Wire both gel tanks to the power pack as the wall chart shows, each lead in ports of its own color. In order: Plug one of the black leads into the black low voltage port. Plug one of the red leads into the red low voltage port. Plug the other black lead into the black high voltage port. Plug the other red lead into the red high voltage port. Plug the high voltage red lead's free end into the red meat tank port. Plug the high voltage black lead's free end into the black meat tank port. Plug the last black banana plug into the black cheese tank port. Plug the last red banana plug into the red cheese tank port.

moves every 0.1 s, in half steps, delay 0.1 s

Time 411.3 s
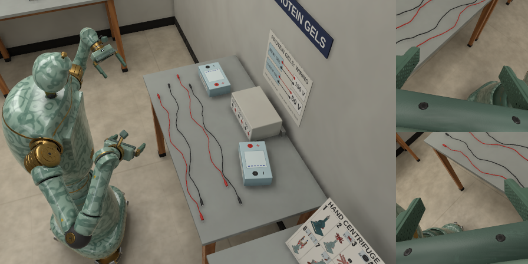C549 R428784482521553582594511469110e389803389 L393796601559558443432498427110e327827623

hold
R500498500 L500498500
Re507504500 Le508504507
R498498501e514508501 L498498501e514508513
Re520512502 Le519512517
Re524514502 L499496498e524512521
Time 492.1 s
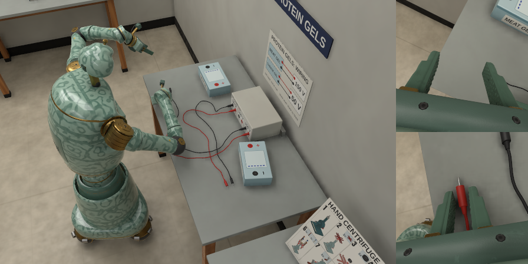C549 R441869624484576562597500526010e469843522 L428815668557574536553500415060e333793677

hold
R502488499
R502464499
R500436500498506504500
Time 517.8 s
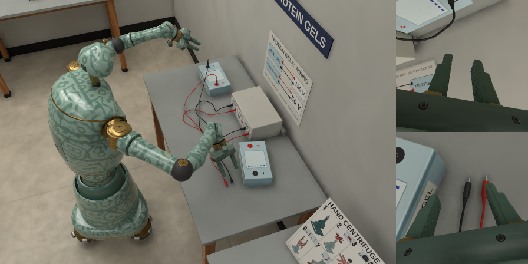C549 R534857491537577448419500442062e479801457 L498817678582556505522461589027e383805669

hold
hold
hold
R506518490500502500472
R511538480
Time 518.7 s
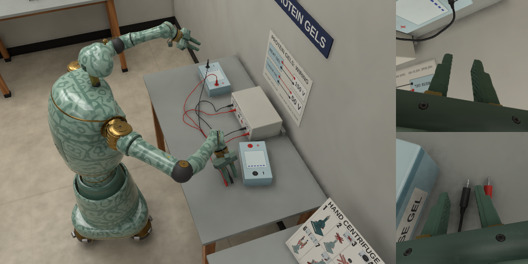C549 R537868487536577447417500444034e479805458 L498817678582556505522461589027e383805669

R501514497
hold
hold
hold
R499504498500500500466
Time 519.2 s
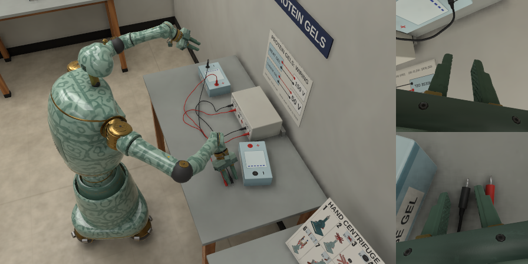C549 R537869487536576447418500443034e479805458 L498817678582556505522461589027e383805669

hold
hold
hold
R501488497
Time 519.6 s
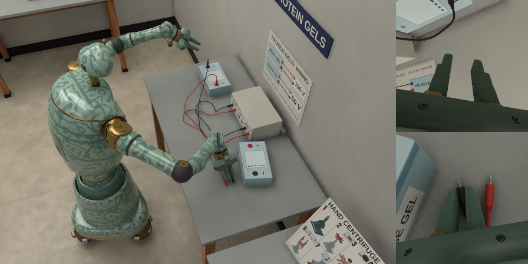C549 R537869487537576447418500443011e479805458 L498817678582556505522461589027e383805669

R501462497502502499500
R499430498504506495500e496472489
R497406499507512492500e495466487
R498392501508522486500e497462490
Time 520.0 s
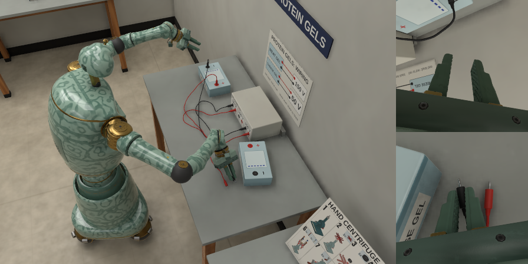C549 R537858487537577447416503446011e478800455 L498817678582556505522461589027e383804669

R500390500512530481500
R500390500515534478500
R499396498515534478500
R499406498513530479500
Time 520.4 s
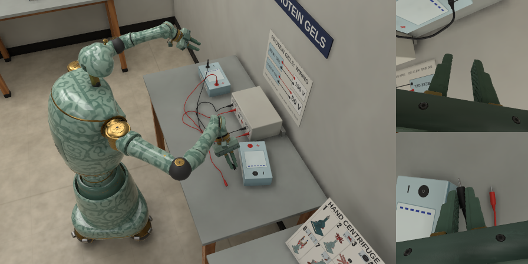C549 R537835487536577447408521467011e477793454 L498817678582556505522461589027e383804669

R500420500511526482500
R500444500508520486500
R500474500
hold
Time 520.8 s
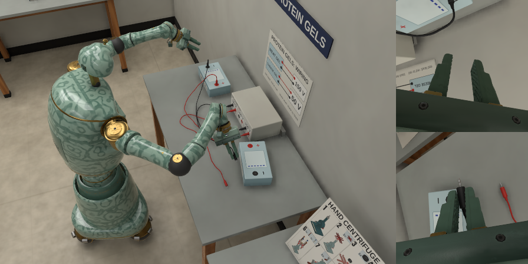C549 R537820487537577447407534485011e478788455 L498817678582556505522461589027e383805669

R499500498
hold
hold
R524504498512500484500
R553508495525498467500
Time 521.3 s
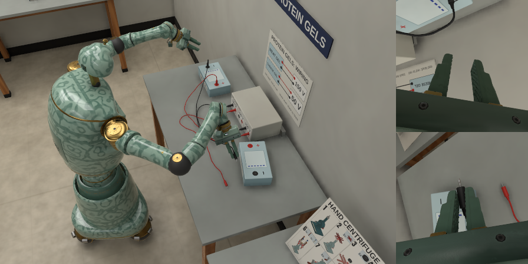C549 R537820487538577448408535485011e477789455 L498817678582556505522461589027e383804669

R571510491536496459500
R578508492547496457500
R582508494556494461500
R581508497563492469500
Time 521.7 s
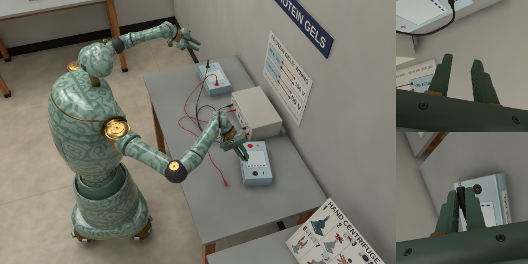C549 R553823486559575471421562499011e472794447 L498817678582556505522461589027e383804669

R577508497566492478500
R570506497566492487500
R561508497568492498500
R548510495568492507500
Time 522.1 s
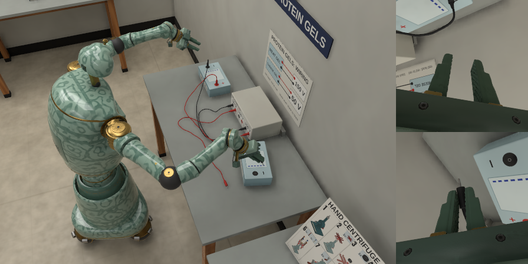C549 R569826486568572511428564527011e469795444 L498817678582556505522461589027e383804669

R520514495567492517500
R491516496562490527500
R466518497554490534500
R450522497547490538500
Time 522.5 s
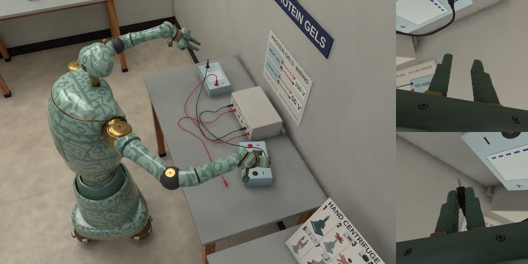C549 R571830485554568549417532546011e470797445 L498817678582556505522461589027e383804669

R450530497536492535500
R458540499525492527500
R475546501513494518500
R488548500505498509500
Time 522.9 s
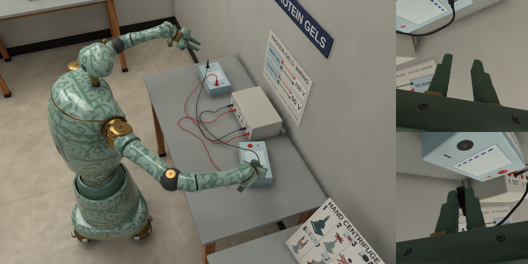C549 R562838484535565567411501545011e470800445 L498817678582556505522461589027e383805669

R496532500e504502502
hold
hold
hold
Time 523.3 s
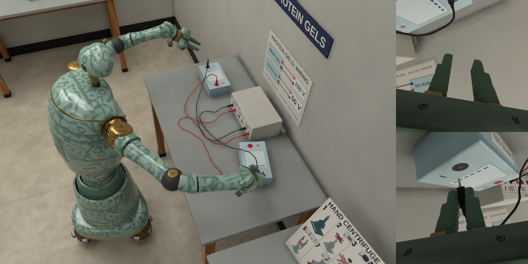C549 R561843484534565568411499545011e470800445 L498817678582556505522461589027e383804669

hold
hold
hold
R502506511
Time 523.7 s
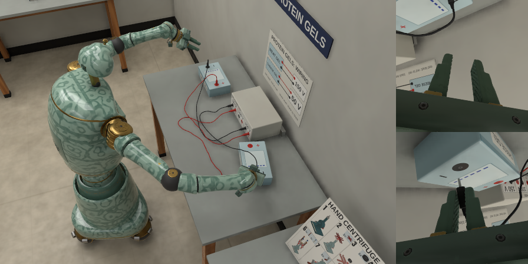C549 R561843484534565568411499545011e470800445 L498817678582556505522461589027e383804669

R505516520
R504520519
R501516509
R499508503
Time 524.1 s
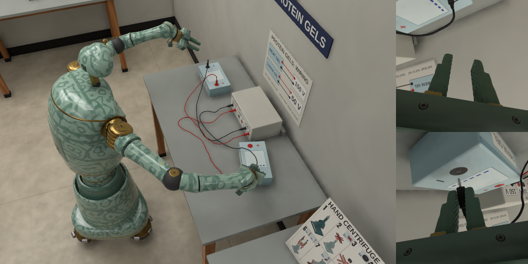C549 R562847488534565568411499545011e471802447 L498817678582556505522461589027e383804669

hold
hold
R498502501
R498506501502500499500
R498508501
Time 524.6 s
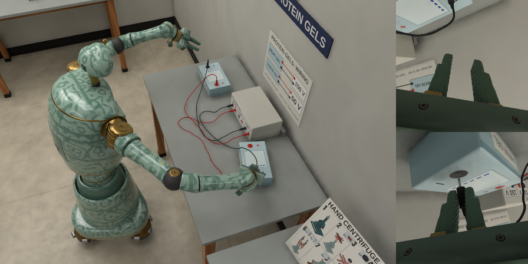C549 R562848488534565568411499545011e471802447 L498817678582556505522461589027e383804669

R497506499
R497504499
R499502498
hold
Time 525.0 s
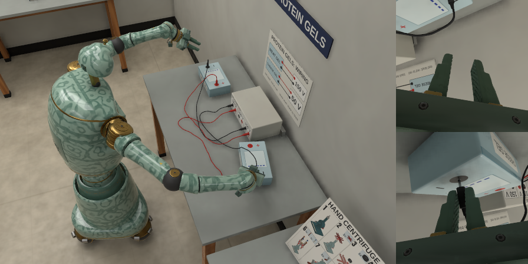C549 R562849488534564569411499545011e471802447 L498817678582556505522461589027e383804669

hold
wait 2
R500504500
R500510500
R500516500e499514503
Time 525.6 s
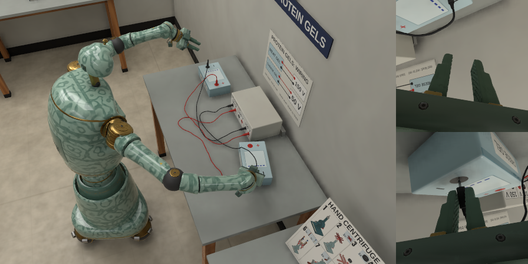C549 R562850488534564569411499545010e471803447 L498817678582556505522461589027e383804669

R500522500e502518503
R500524500e502512503
R500528500e503512505
R500526500
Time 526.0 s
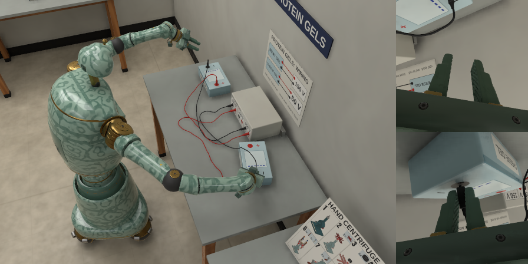C549 R562852488535563569411499545011e471805448 L498817678583556505522461589027e383805669

hold
hold
hold
R500514500
R500506500
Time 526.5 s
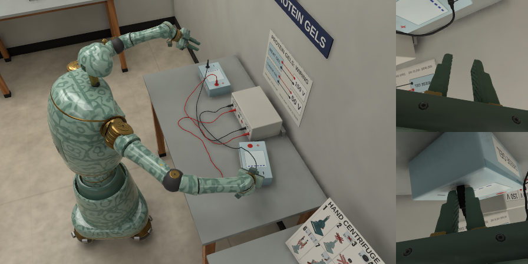C549 R562852488535563570411499545010e471806448 L498817678583556505522461589027e383805669

R498500501
R498498501
R500496500
hold
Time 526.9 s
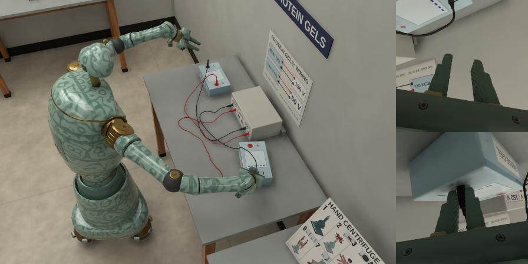C549 R562852488534564569411499545010e471805447 L498817678582556505522461589027e383805669

hold
R499496498500500500516
hold
hold
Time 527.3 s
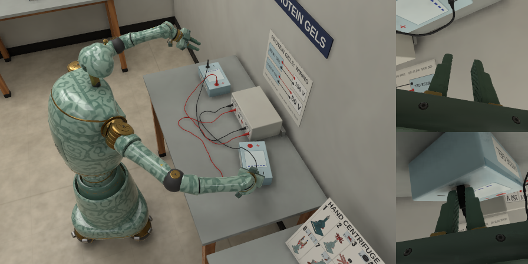C549 R562852488534564569411499545027e472805448 L498817678582556505522461589027e383805669

R498500501
R493488492
R486466476499498498500
R482438464495492491500
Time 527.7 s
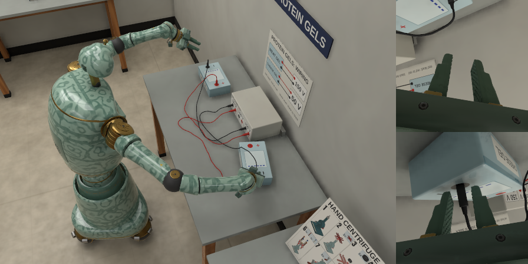C549 R561848486534565569410499545026e470803445 L498817678582556505522461589027e383805669

R481418467489482481500
R484408472483474475500
R488406479480468472500
R491414484480470472500
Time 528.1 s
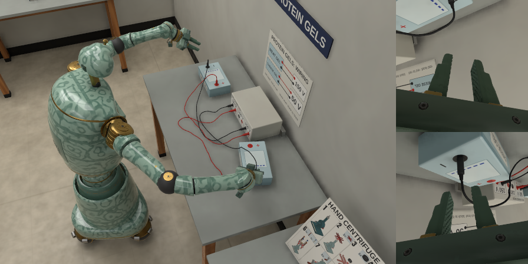C549 R558832480533566567406516530026e467798442 L498817678582556505522461589027e383805669

R493424488482472473500
R495446491489480481500
R498478497496492493500
hold
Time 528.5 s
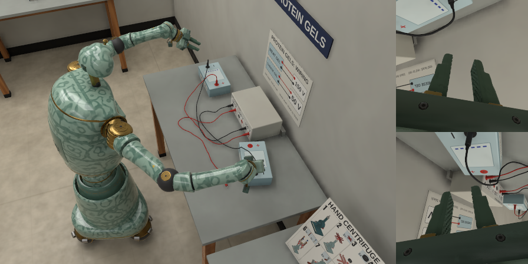C549 R557818477533568566407534511026e468796442 L498817678582556505522461589027e383805669

R498498501500500500500
R498498501
B498500495
B492501481
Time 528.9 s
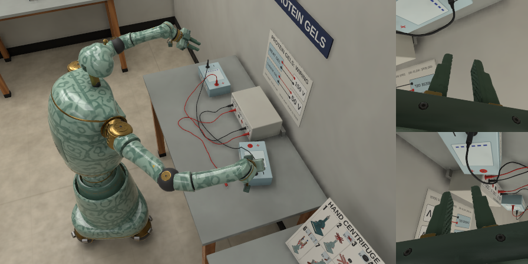C549 R556818477533568566407534511026e467796442 L499817677582556504522461589027e383805669

B485503466
B482504459
B485503465
B492501481
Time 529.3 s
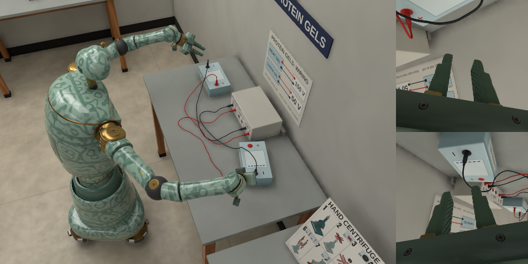C549 R543818455539568562408534520026e450796428 L506817660583556496531461587027e391805663

hold
hold
hold
hold
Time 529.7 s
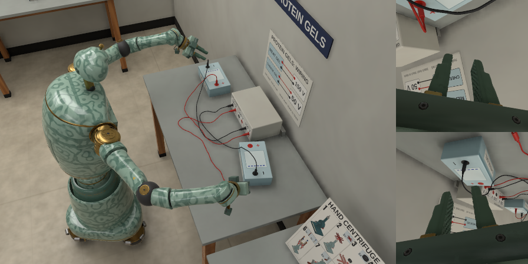C549 R542818452540568561409534522026e449796427 L508817657582557495532461586027e392805662

hold
hold
hold
hold
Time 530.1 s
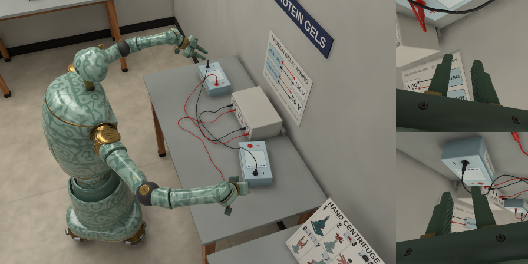C549 R541818451540568561409534522026e449796427 L508817657582556495532461586027e392805662

R520512511488504486535
R544528525472508472500
R558540533461510467500
R561546539452510468500
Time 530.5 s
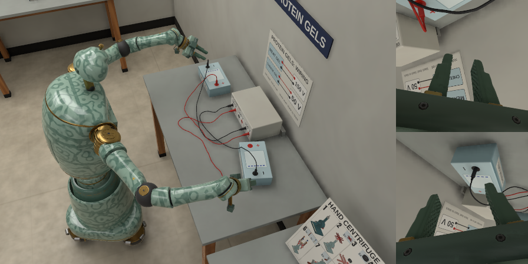C549 R549823456554570547416552518061e448797427 L508817657582556495532461586027e392805662

R550548543444510470500
R534546543438510476500
R511542544436510486500
R490542547434510494500
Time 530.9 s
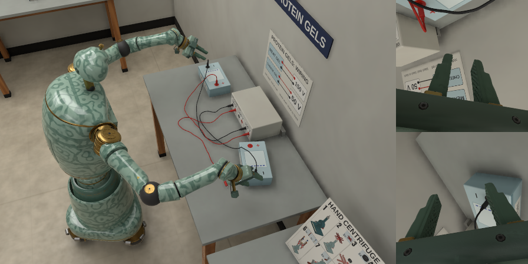C549 R557834465568573511427568496061e453800431 L508817657582556495532461586027e392805662

R467540547436510505500
R447536544439510514500
R431536544442510524500
R421536548444510532500e545510559
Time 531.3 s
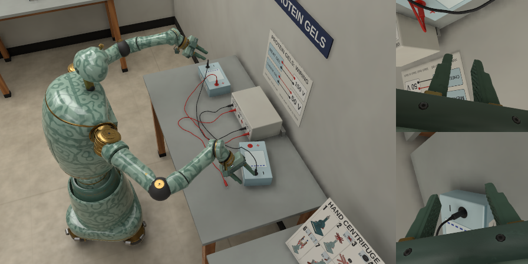C549 R546842475561574472421554472061e461804440 L508817657582556495532461586027e392805662

R422534545454508536500
R430532543463506540500
R442536540470506540500
R458538536476506539500
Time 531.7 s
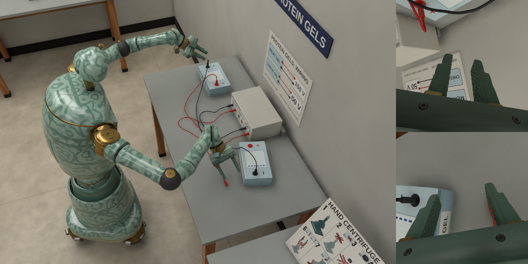C549 R531850484539576447409521464061e469806453 L508817657582556495532461586027e392805662

R470538529484504532500
R481534523490504527500
R488520511496502516500
hold
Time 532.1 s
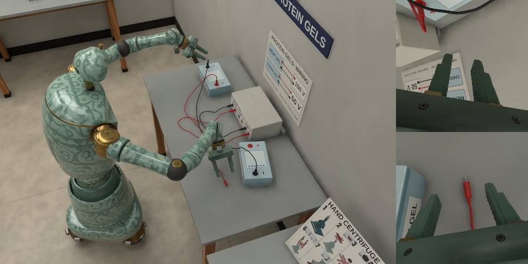C549 R527857489522576439406500466061e473808463 L508817657582556495532461586027e392805662

hold
hold
R502518487500502500465
R504536475500506500500
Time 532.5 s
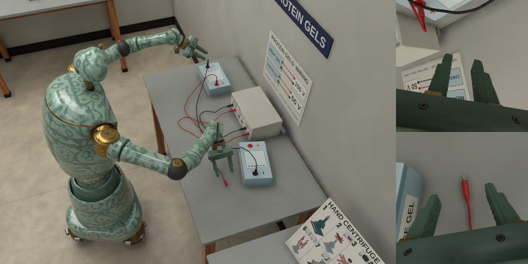C549 R527858488522576439406500466047e473808463 L508817657582556495532461586027e392805662

R505544472
R505540481500502500500
R502532487
R499524494
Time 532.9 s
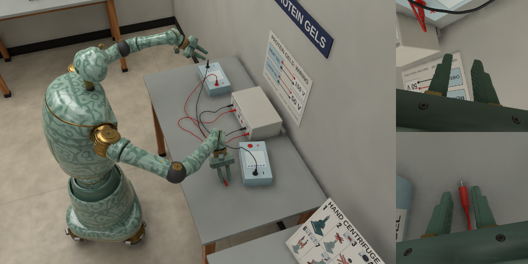C549 R528867484520576439405499468026e472813462 L508817657582556495532461586027e392805662

R498514497
hold
hold
hold
R499500498500500500474
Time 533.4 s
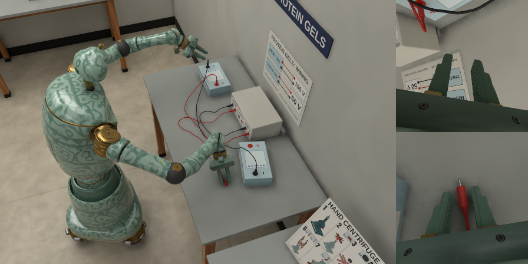C549 R528869483520576439405500468026e471814462 L508817657582556495532461586027e392805662

hold
hold
hold
R500486500
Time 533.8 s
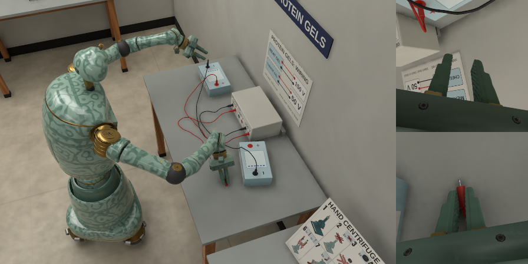C549 R528869483520576438405500468010e471814462 L508817657582556495532461586027e392805662

R500462500
R500432500502498496500
R500410500504494491500
R503394501507490484500
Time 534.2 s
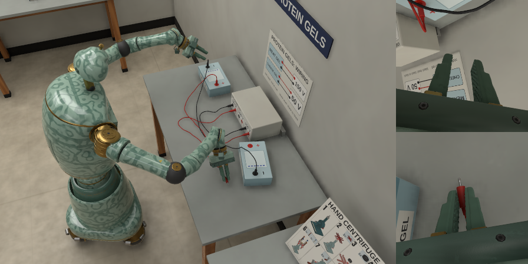C549 R529856483524577440406504466010e471808458 L508817657582556495532461586027e392805662

R506388503510484478500
R506388503514482476500
R505394504517482477500
R505406504517484481500
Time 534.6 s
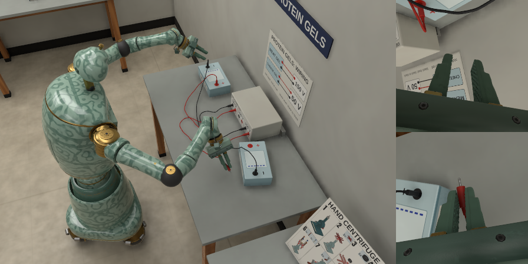C549 R530832484544576453413523456010e467800449 L508817657582556495532461586027e392805662

R505420504517486486500
R504442502512490489500
R501474502
hold
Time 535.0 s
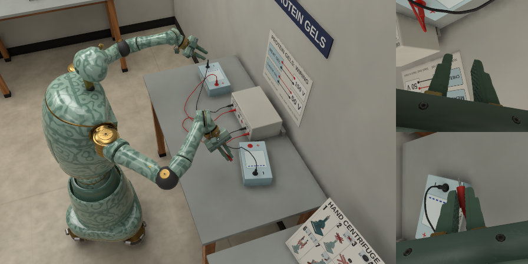C549 R531820485554576463419534452010e465797445 L508817657582556495532461586027e392805662

hold
hold
hold
hold
R508504514513510490500
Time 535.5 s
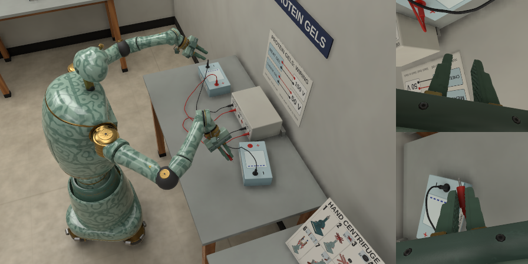C549 R531820485554576463419534452010e465797445 L508817657582556495532461586027e392805662

R520510530526520481500
R527514540536526475500
R530516545541528472500
R532516548546530471500
